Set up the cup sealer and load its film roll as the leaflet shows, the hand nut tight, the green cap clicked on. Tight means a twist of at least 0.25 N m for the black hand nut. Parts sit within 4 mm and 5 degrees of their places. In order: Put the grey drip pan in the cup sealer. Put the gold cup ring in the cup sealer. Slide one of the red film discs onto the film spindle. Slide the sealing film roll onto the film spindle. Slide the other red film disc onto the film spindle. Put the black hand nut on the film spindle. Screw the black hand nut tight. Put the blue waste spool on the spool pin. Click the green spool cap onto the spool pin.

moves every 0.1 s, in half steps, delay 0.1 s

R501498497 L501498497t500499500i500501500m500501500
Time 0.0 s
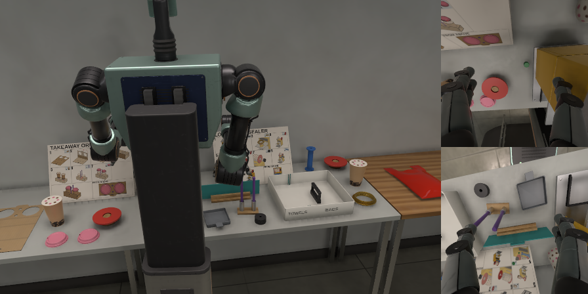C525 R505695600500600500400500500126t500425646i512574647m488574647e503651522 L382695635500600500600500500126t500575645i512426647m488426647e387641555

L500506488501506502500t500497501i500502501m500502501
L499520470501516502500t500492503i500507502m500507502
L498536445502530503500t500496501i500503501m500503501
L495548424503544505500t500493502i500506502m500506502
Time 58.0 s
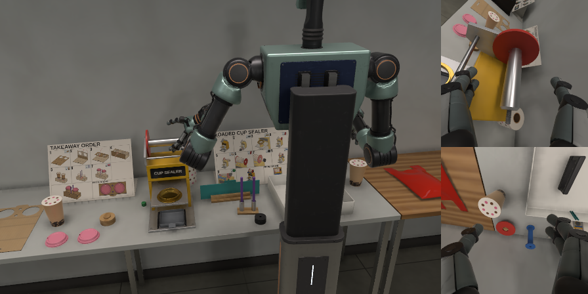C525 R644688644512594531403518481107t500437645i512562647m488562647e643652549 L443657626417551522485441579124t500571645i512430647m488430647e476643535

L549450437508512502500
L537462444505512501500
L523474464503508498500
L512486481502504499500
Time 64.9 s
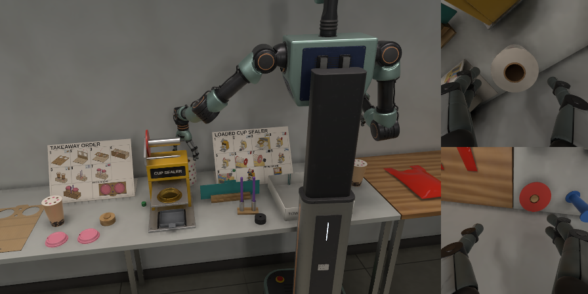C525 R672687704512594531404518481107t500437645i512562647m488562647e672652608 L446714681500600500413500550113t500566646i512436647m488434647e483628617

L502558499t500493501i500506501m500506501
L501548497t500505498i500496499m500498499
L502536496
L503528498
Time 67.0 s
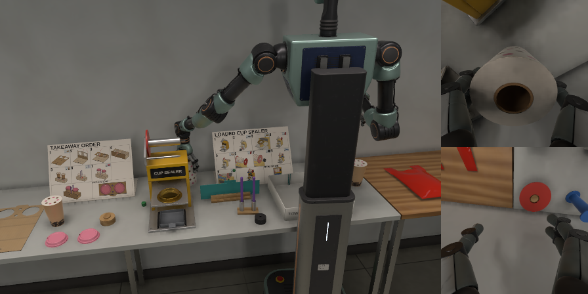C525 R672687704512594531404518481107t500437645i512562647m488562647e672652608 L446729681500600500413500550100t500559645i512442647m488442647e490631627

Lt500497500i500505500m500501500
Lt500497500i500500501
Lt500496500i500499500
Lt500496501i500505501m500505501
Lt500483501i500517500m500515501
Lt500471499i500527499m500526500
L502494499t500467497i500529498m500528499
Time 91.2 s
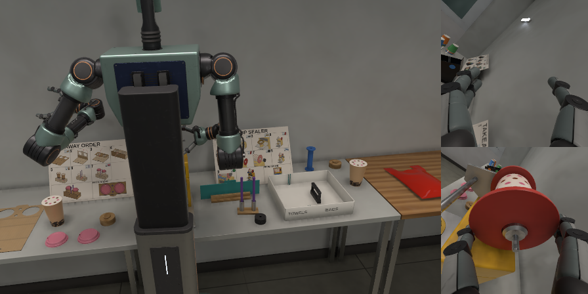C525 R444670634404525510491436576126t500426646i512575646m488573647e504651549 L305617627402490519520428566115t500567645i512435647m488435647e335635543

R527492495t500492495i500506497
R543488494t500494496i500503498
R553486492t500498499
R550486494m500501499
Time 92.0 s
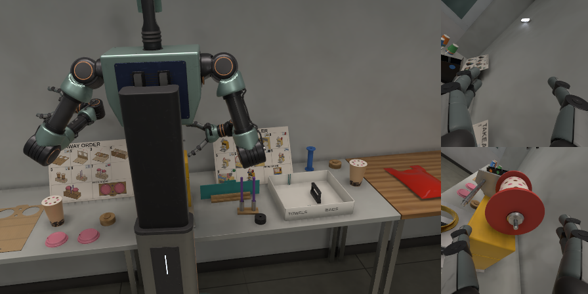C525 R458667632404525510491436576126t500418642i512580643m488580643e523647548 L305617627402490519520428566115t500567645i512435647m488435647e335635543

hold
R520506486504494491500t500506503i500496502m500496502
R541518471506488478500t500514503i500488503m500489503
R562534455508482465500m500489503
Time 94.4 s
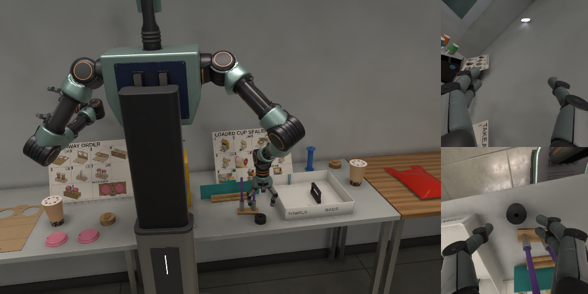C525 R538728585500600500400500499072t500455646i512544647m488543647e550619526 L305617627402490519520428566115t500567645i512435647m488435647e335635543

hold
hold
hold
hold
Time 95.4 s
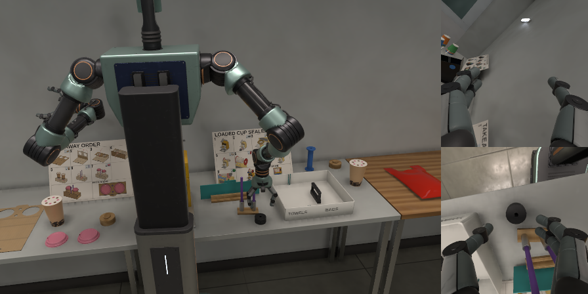C525 R538728586500600499400500499072t500455646i512544647m488543647e550620526 L305617627402490519520428566115t500567645i512435647m488435647e335635543

hold
R500510500t500501500i500499500m500499500
R498528501501502502500t500509500i500493500m500493500
R496544500t500503500i500497500m500497500
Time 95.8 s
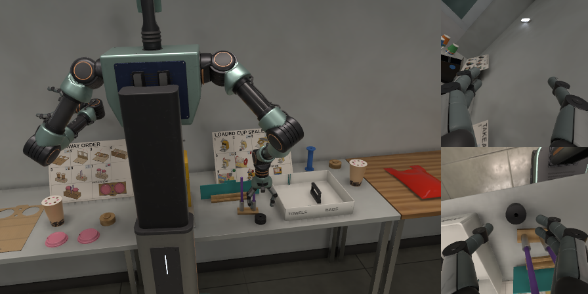C525 R538729586500600499400500499072t500455646i512544647m488543647e549620526 L305617627402490519520428566115t500567645i512435647m488435647e335635543

R497556499t500508499i500493499m500493499
R497556499t500499500i500499500m500499500
R500546500t500499500i500501500m500501500
R500538500
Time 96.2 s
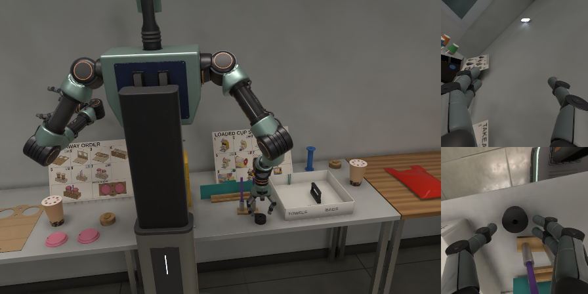C525 R537740586499600500400499500059t500462645i512538646m488537646e540629527 L305617627402490519520428566115t500567645i512435647m488435647e335635543

R500530500i500501500
R500520500
hold
hold
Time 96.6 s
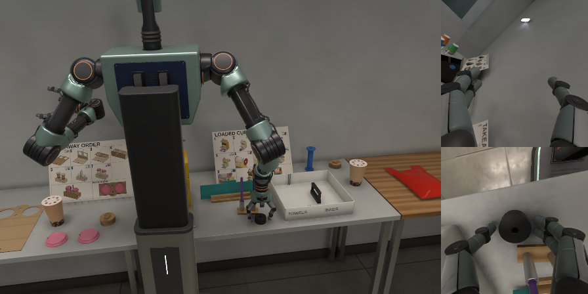C525 R537747586499600500400499500063t500459645i512539646m488540646e536633529 L305617627402490519520428566115t500567645i512435647m488435647e335635543

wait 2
Rt500504500i500496500m500496500
Rt500505500i500495500m500495500
Rt500505500i500495500m500495500
Rt500505500i500495500m500495500
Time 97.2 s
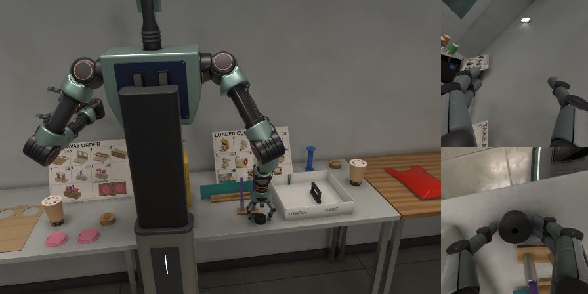C525 R537747586499600500400499500056t500463646i512536646m488536646e536633529 L305617627402490519520428566115t500567645i512435647m488435647e335635543

Rt500505500i500495500m500495500
Rt500505500i500495500m500495500
Rt500505500i500495500m500495500
Rt500501500i500495500m500499500
Rt500511497i500492498m500492498
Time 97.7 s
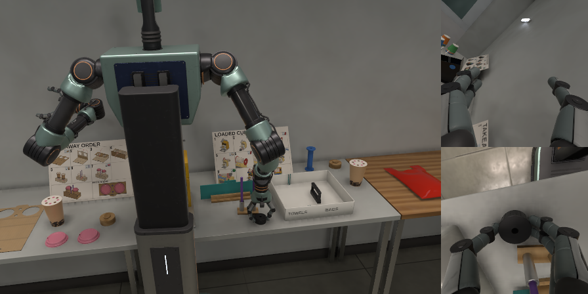C525 R537747586499600500400499500046t500468646i512530647m488531647e536633529 L305617627402490519520428566115t500567645i512435647m488435647e335635543

Rt500523493i500484496m500483496
R502498499t500532487i500477493m500476493
R500486500i500477493
R500470500t500531487i500475492m500475492
R502450499t500530488
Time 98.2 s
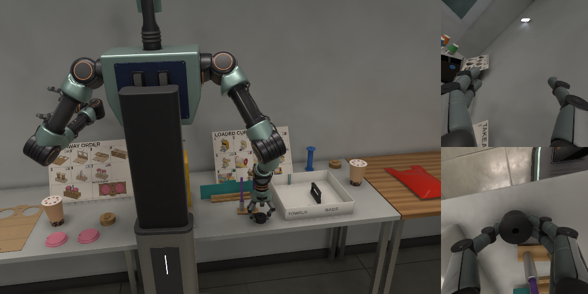C525 R537745586500600500400500500042t500471645i512530646m488530646e536633529 L305617627402490519520428566115t500567645i512435647m488435647e335635543

R497434499
R474420503501498509500
R444416507500492523500
R414428508500486535500
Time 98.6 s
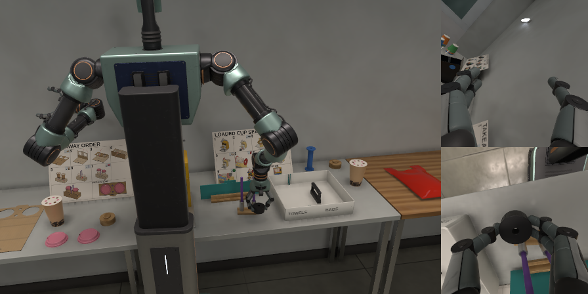C525 R532728587492600500400492498042t500471645i512530646m488530646e548621525 L305617627402490519520428566115t500567645i512435647m488435647e335635543

R397448510499484542500
R388454510502484547500
R391452513503484549500
R395448518504482551500
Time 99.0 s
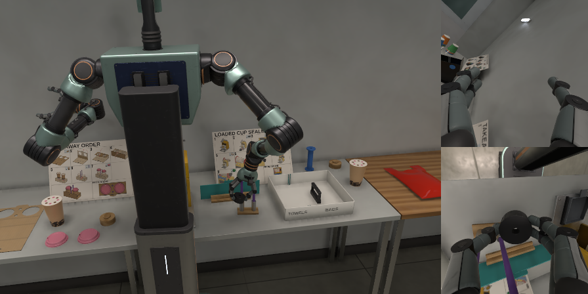C525 R511719588465594498407465488042t500471645i512530646m488530646e549620525 L305617627402490519520428566115t500567645i512435647m488435647e335635543

R397442530509480555500
R409438546514478556500
R422436564517476557500
R440436579522476557500
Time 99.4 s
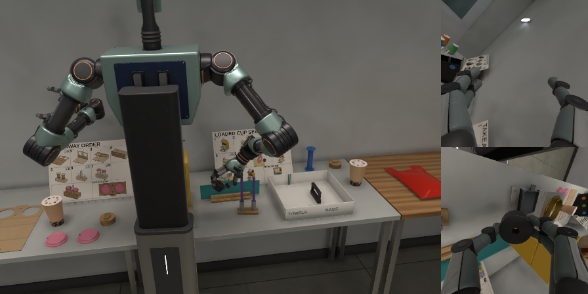C525 R490705596433574496430435471042t500471645i512530646m488530646e546625528 L305617627402490519520428566115t500567645i512435647m488435647e335635543

R453432590527476554500
R464432593530478552500
R466430592530480552500
R467426591531482554500
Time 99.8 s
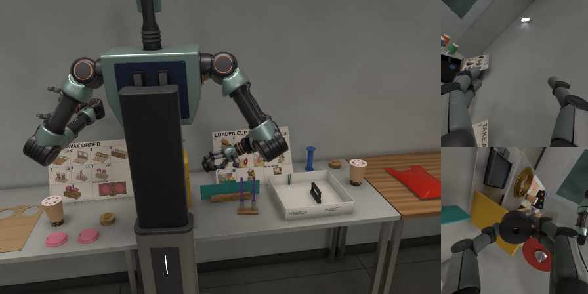C525 R478688617408538494471422444042t500471645i512529646m488530646e538640546 L305617627402490519520428566115t500567645i512435647m488435647e335635543

R468424588531484554500
R462430578531486549500
R451436563527490542500
R449458535516494528500
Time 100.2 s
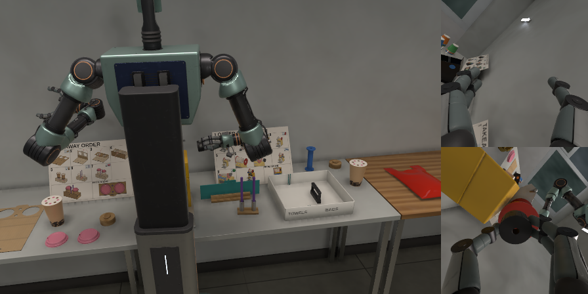C525 R471674633401508489502431428042t500471645i512529646m488530646e530647561 L305617628402490519520428566115t500567645i512435647m488435647e335635543

R455480510507498512500
R473492497
hold
R502498496500500500500
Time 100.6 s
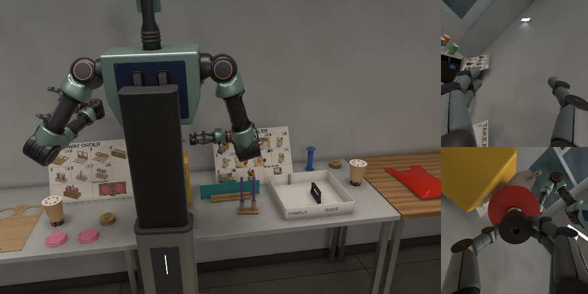C525 R463670636401500487510435425042t500471645i512529646m488530646e521650566 L305617627402490519520428566115t500567645i512435647m488435647e335635543

R503500498
hold
hold
hold
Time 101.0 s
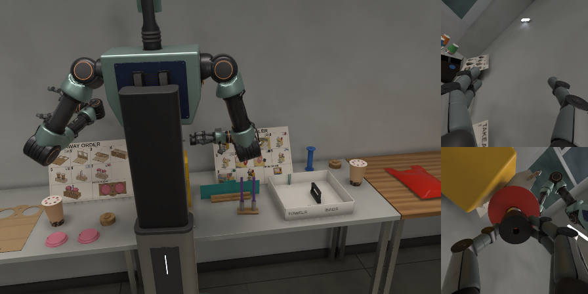C525 R464670636401500487510435425042t500471645i512530646m488530646e521650566 L305617628402490519520428566115t500567645i512435647m488435647e335635543

hold
hold
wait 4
R502498496
hold
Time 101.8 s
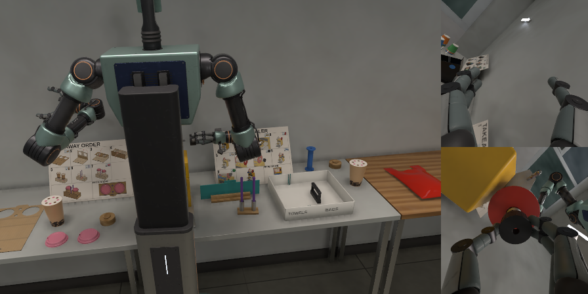C525 R463670636401500487510435425042t500471645i512530646m488530646e521650566 L305617628402490519520428566115t500567645i512435647m488435647e335635543

hold
hold
R498500497501498502500
R494500497
R490498499
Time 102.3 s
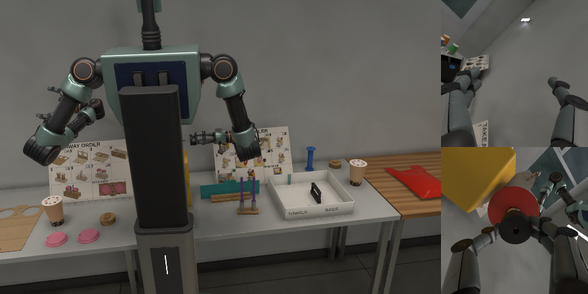C525 R464670635401500487510435425042t500471645i512530646m488530646e521650566 L305617627402490519520428566115t500567645i512435647m488435647e335635543

R488498500500498500500
R487500498
R487500498501496502500
R490498499
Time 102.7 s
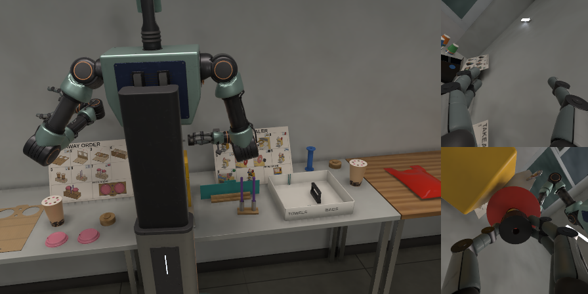C525 R461670635401499485512435425042t500471645i512530646m488530646e518651568 L305617628402490519520428566115t500567645i512435647m488435647e335635543

R490498499
R491500496
R490498494
R490498494
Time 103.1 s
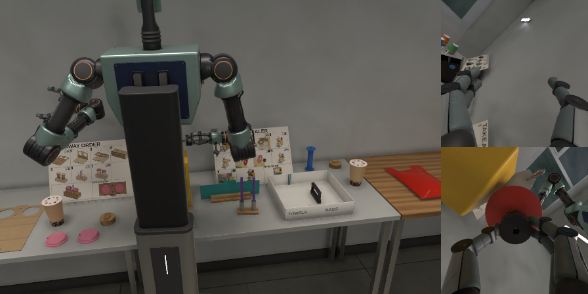C525 R458670636401499484513435425042t500471645i512529646m488530646e516651568 L305617628402490519520428566115t500567645i512435647m488435647e335635543

R489498497
R489498497
R489498497
R491498496
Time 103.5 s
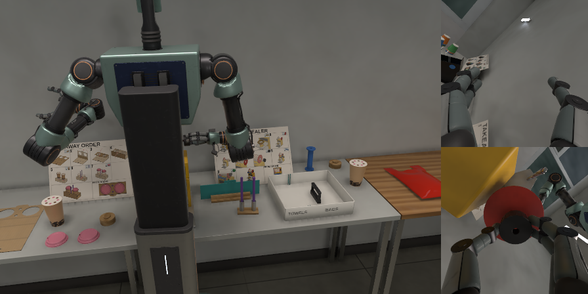C525 R456670635401499484513435425042t500471645i512529646m488530646e514652568 L305617627402490519520428566115t500567645i512435647m488435647e335635543

R491498496
R490498494
R488498495
R488498495
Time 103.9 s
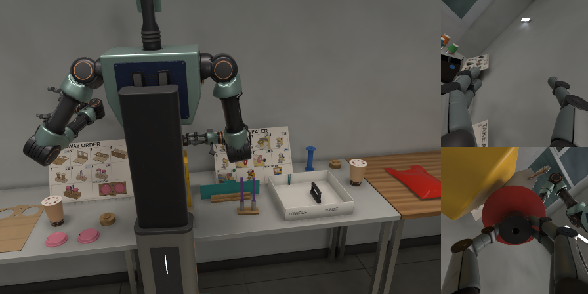C525 R454670635401499484513435425042t500471645i512529646m488530646e512652567 L305617628402490519520428566115t500567645i512435647m488435647e335635543

R490498494
R493498495
R501498497
hold
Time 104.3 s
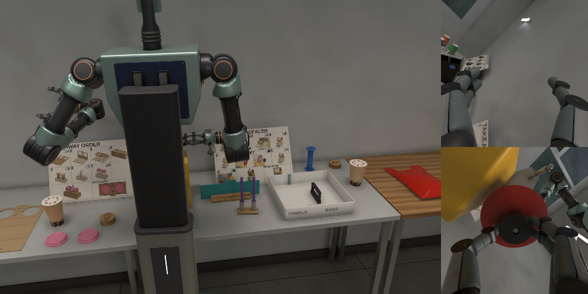C525 R452670635401499484513435425042t500471645i512529646m488530646e511652567 L305617628402490519520428566115t500567645i512435647m488435647e335635543

hold
hold
hold
hold
R501500495473500497500
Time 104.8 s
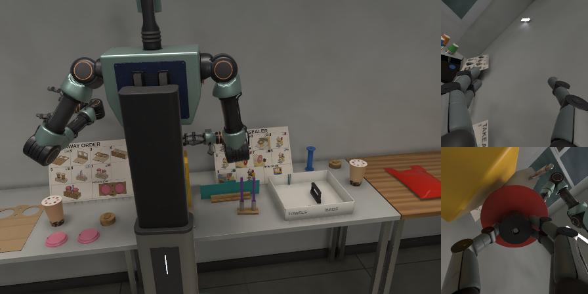C525 R452670635401499484513435425042t500471645i512529646m488530646e511652567 L305617628402490519520428566115t500567645i512435647m488435647e335635543

R500500496443500494500
R500500496413500490500
R500500493392500486500t500529489i500474491
R500500493387498485500
